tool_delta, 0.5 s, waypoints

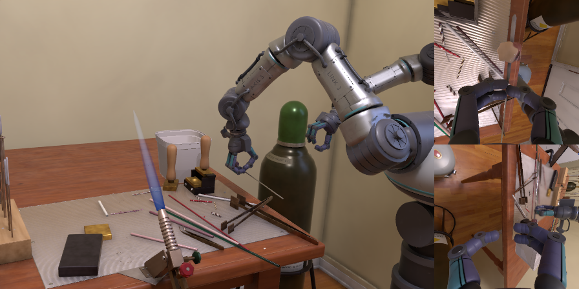R 253 318 1149, -58 71 -40, -58 -70 -40, 16, tips 0 -14 84, 8 13 85, -8 13 85. L 82 370 1079, 19 97 16, 86 -24 44, 0, tips 0 5 84, 8 -4 85, -8 -4 85. Camera 446, 1 27 96, 100 -5 0

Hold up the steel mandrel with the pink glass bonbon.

R500500500500500500499t500500500i500500500m500500500 L513604520469500489500t500495495i500503498m500503498
